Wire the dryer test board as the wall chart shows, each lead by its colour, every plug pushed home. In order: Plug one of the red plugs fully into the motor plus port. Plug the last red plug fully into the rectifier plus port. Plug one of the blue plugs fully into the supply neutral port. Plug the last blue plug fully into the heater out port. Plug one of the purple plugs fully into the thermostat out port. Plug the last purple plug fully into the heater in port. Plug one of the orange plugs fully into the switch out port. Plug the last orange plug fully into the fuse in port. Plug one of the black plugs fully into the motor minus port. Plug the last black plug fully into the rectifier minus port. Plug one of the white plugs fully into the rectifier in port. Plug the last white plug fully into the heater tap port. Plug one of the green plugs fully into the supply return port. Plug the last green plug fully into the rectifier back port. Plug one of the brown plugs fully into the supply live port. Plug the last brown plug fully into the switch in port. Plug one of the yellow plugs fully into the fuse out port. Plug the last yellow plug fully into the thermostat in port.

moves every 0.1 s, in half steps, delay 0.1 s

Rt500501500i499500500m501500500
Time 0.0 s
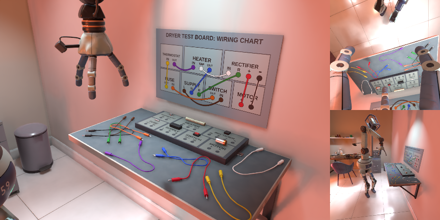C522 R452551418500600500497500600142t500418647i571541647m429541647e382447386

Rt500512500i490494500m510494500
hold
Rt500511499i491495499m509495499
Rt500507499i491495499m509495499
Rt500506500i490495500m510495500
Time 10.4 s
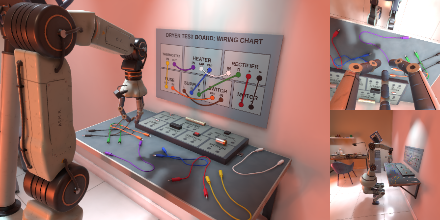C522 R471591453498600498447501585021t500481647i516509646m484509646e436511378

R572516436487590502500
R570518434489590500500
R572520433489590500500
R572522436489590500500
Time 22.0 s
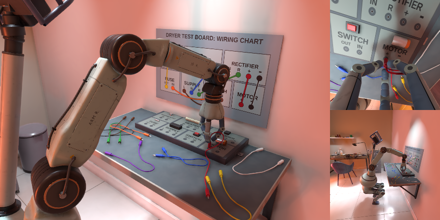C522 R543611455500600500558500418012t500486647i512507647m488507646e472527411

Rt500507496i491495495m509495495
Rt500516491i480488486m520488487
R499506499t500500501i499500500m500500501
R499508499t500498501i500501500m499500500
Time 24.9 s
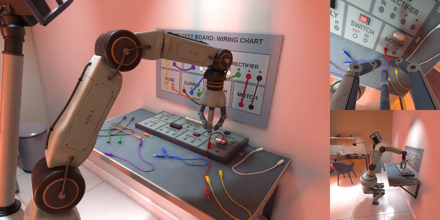C522 R542597451498600499573501432022t500481646i517510646m483509646e469525409

R488494434497418509500
R488500431497416509500
R488502431497416509500
R490502432497416509500
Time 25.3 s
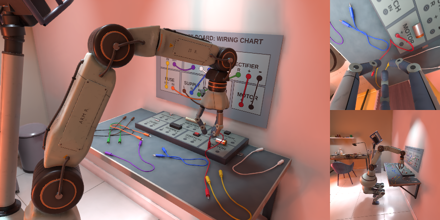C522 R539596436494600495599505487022t500481646i517510646m483509646e465521404

R490504432496414510500
R487506432496416510500
R488510434497416509500
R488512434496416507500
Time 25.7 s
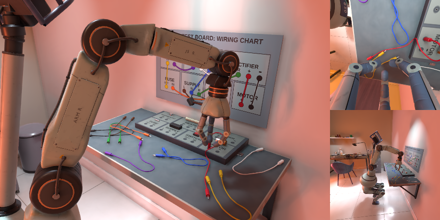C522 R537597421493599489587512549022t500481646i517510646m483509646e461519401

R488520434496414507500
R487528438497414509500
R490542447497416509500
R493552458497424509500
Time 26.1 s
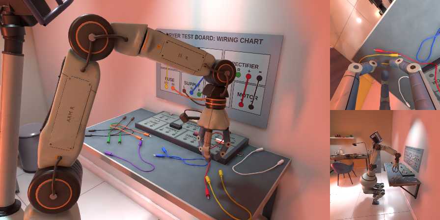C522 R534602408496599484546516587022t500481646i517510646m483509646e456517398

R494552472497446506500
R495544485499472501500
R498530493499488501500
R501516499
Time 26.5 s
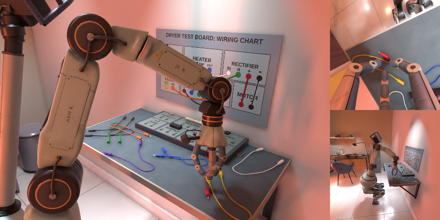C522 R533612401499598482507518598022t500481646i517510646m483509646e456516398

hold
hold
R500500500
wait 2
R500506497t500503499i496498498m504498498
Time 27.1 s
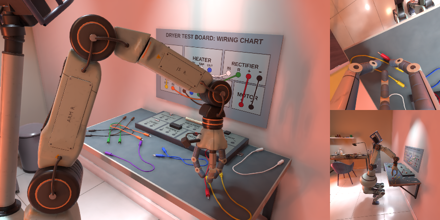C522 R533614401499598481505519598022t500481646i517510646m483509646e457517398

R498514496t500502500i498499500m502500500
R498526493500502497500t500503499i497498499m504498499
R500534492t500505498i494496497m506497497
R498532493t500501500i499500500m501499500
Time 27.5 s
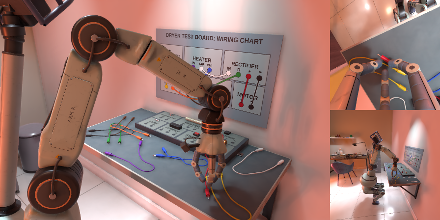C522 R533619400500598481506519598016t500484646i514508646m486508646e457517398

R498528496t500498501i502501501m498501501
R500522497
R500516500
R500510500m499501501
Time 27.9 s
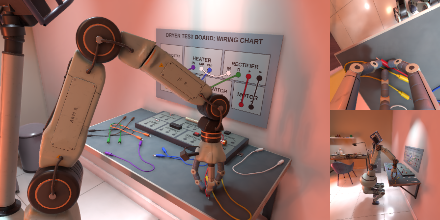C522 R533624399500598481506519598017t500483646i514508646m486508646e460518399

R500508500i500500501
R500508497499502501500
R500508497496502502500t500499501
R500508497494500500500
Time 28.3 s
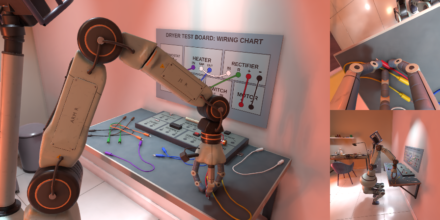C522 R533625398499598480507520598017t500484646i515508647m485509647e461518399

R498506496494500500500t500498502
R498506496496500502500t500497502
R500506497496500502500
hold
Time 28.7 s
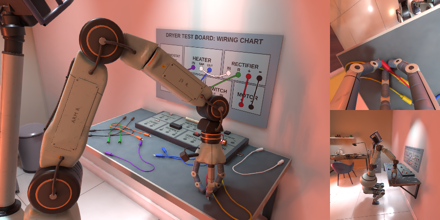C522 R533625398499597476507524597018t500483646i515508647m486510647e461519399

R499508499497500500500t500499501i495497500m503496500
R499508499494500500500t500500501
R497508497492500503500t500501500i495497500m503496500
R497508494489502503500t500504499i497498498m502497499
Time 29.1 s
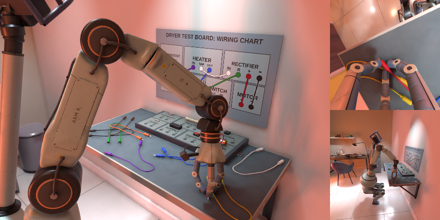C522 R533625398500596473506527596016t500483647i513507647m487509647e462519400

R497510494486502503500t500507497i492496495m507494496
R497510494489500503500t500508497i491495495m508493496
Rt500508497i490494495m510492495
Rt500508497i490494495m510491495
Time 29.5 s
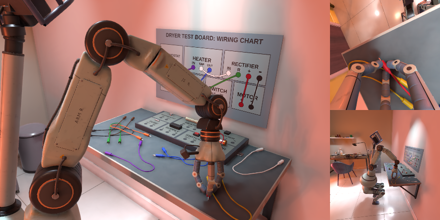C522 R534625398499594466506534594012t500486646i511506646m487510646e463520401

Rt500508496i489493493m511491494
hold
hold
R497504494i489493494
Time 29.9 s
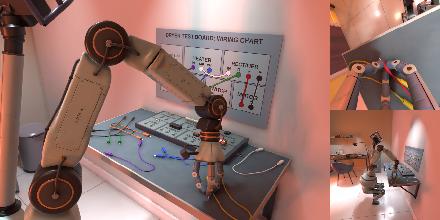C522 R533625398499594466506534594011t500487646i510506646m488510646e463520401

R497496494
R498480496
R502460504501504499500
R508436518505518489500
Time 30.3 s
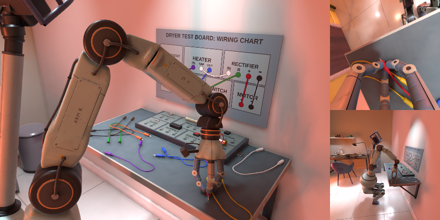C522 R533622397498594466507534594008t500488645i510505646m488506646e462519401

R512422534512532478500
R518432553516544471500
R525452567517552467500
R528470576520556464500
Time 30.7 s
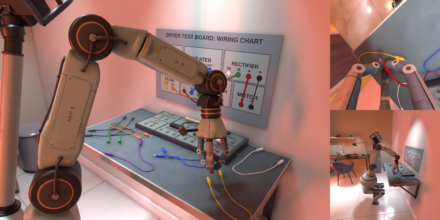C522 R537608407507596474537522590008t500488645i510505646m488506646e455517399

R528480578520556464500
R528486581520554464500
R528492581520552464500
R528494578522552465500
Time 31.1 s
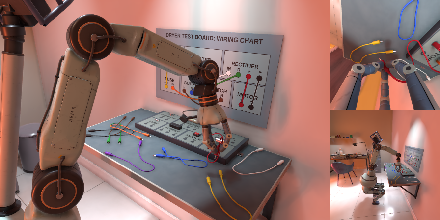C522 R543603424524595482573495568008t500488645i510505646m488506646e454516400

R528496578520552467500
R528498578519552466500
R528500578519550466500
R528500578520550464500
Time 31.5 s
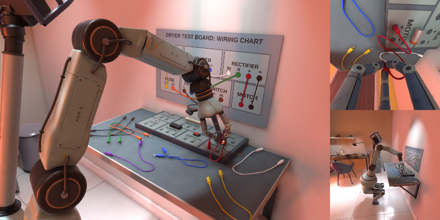C522 R550602442541589482588466533008t500488645i510505646m488506646e457518404

R528502578520552464500
R528502581520554464500
R528504581520552464500
R529514580520548467500
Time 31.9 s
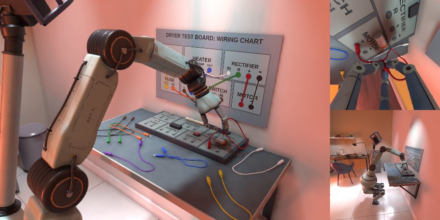C522 R556602459555580475581442492008t500488645i510505646m488506646e464524414

R528528576516542471500
R518538550509528481500
R509540522505512491500
R503528506
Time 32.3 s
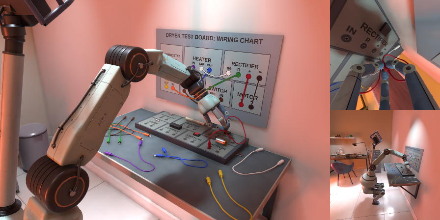C522 R561609473560573467564431466008t500488645i510505646m488506646e471536428

R500516500501500499500
R500508500
hold
hold
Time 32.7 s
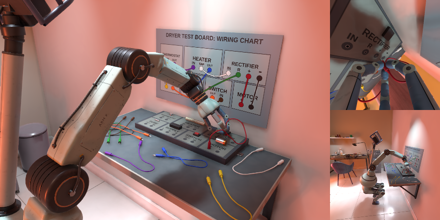C522 R561612473561572467563431465008t500488645i510505646m488506646e472538429

hold
R497500503497500503500
R497502506496500504500
R497504509495500506500
R497506509496500507500
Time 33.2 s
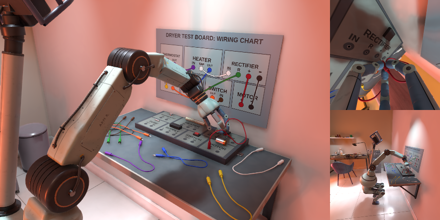C522 R561612473560573466565431466008t500488645i510505646m488506646e473539430

R499506507496500507500
R500506503495500506500
R503508497
R504508493
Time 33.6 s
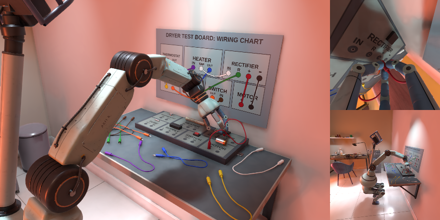C522 R561613475556574464568434469008t500488645i510505646m488506646e474542432

R503508494
R500508500
R500510503
R500510503
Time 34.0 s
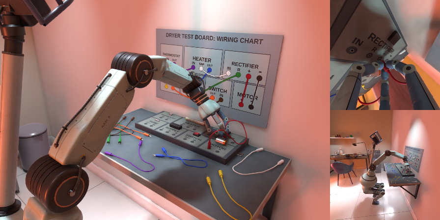C522 R561615474556574463568434469008t500488645i510505646m488506646e475542432

R500512500
R500512500
R500508500
hold
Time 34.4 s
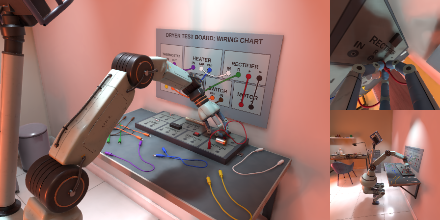C522 R561616474556574463568433469008t500489645i510505646m488507646e475542433

hold
Rt500502499i495497497m505497497
R500504497t500499500i500499500m501500500
R501502496503498506500t500498500i502501500m498501500
R501500496506496511500t500496500i503502500m497502500
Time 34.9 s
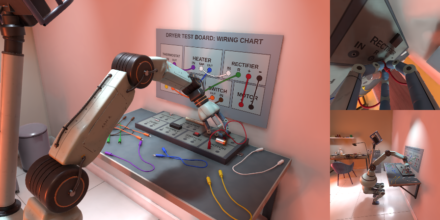C522 R561617474556574463568433469009t500489645i511506646m488507646e475542433

R501498496509492520500
R504496496512488528500t500498500
R505492494514488529500t500499501i502502500m500500501
R504490496514488529500t500498501i502501500m500500501
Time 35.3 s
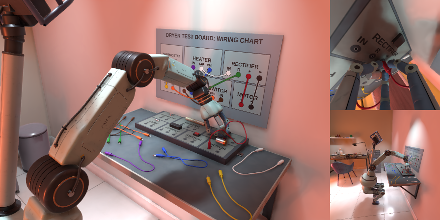C522 R561617473547584471578446470016t500486645i514508646m485509646e476540429

R503490497515486531500t500497501i502501500m499500500
R504490496515486531500t500497501m499500500
R505488494514488532500i501501500
R506488497514488532500
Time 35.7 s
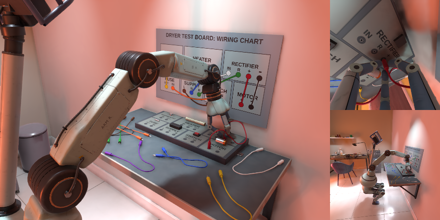C522 R561615473531593483590465473019t500483646i515509646m485509646e480540426

R506488497515488531500
R504490496515488528500
R504492496511490524500
R503494497508492515500
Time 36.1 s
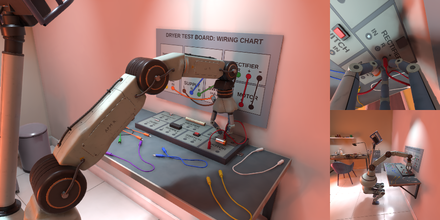C522 R562612472507600497598492481020t500482646i516509646m484509646e487545424

R500498500
hold
R500500500
hold
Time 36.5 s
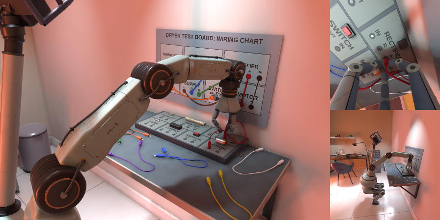C522 R562611472501600500599499484020t500482646i516509646m484509646e490547423

Rt500504500i496498500m504498500
hold
R500498503i496498500m504498500
Rt500504500i496497500m504498500
Rt500504500i496497500m504498500
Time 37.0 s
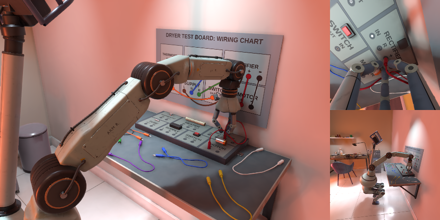C522 R562611472501600500599499484014t500485646i513508647m487508646e490548423

Rt500500501i499499500m501500500
R500502500t500507497i490494495m510494495
R500506500t500501500i499499500m501499500
R500510500t500508496i490494494m510494494
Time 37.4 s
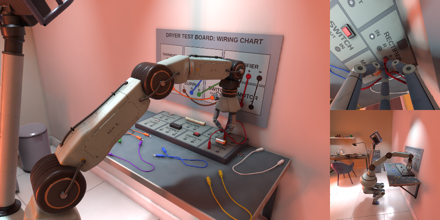C522 R562611473501600500599499484007t500488646i510506647m490506646e490548423

R500514500499500501500t500513493i483491489m517490489
R500520500i482491488
R500526500t500513493m517491489
R500528500
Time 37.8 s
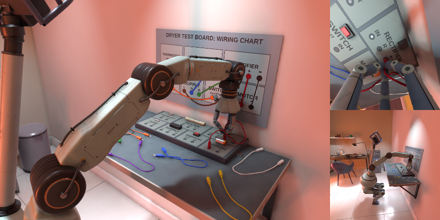C522 R562613473501600500599499484001t500491645i508503645m493504645e490548424

R500528500i482491488m517490488
hold
R500526500
R500524500t500513492i481490488m518490488
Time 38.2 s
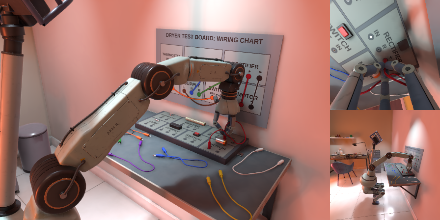C522 R562614473501600500599499484001t500492645i508504644m493504644e490548424

R499512499t500508495i487494492m512493492
R499500499t500498499i499500499m500500499
R499496499t500491502i507505502m491505502
R499496499t500489502i509506502m490506502
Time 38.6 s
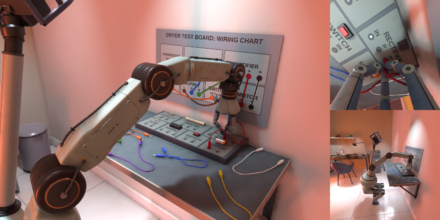C522 R562613473501600500599499484001t500491645i508504644m493504644e490548424

R500494500i509506502m490506502
Rt500496501i504503501m495503501
R500498500m499500500
Rt500501500
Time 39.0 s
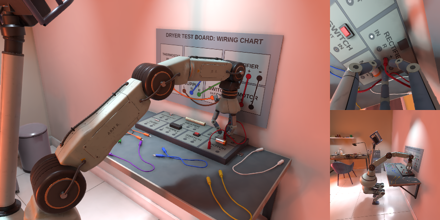C522 R562613473500600500599500484023t500481647i517510647m483510646e490549424

Rm501499500
hold
hold
R500496500
R500488500
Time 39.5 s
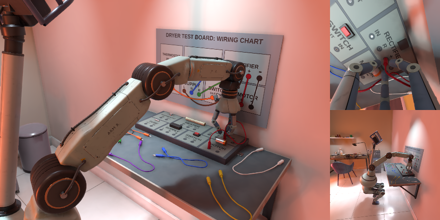C522 R562612473500600500599500484022t500481647i517510647m484509646e490548424

R500474500
R497458500
R484440493501502501500
R469430487
